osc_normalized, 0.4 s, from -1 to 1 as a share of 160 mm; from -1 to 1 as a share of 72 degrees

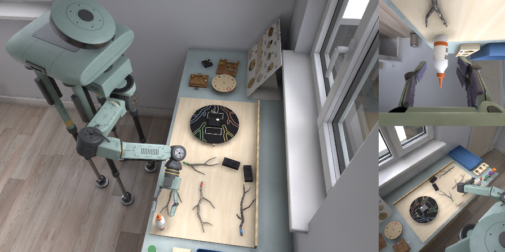R 658 -348 93, 23 -87 -44, 97 25 0, 68. Base. Camera 1064 -716 1338, -34 51 -79, 87 50 -5

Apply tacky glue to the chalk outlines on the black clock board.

[0.031, -0.198, -0.120, 0.000, 0.000, 0.000, -0.14, 0.000, 0.000, 0.000]
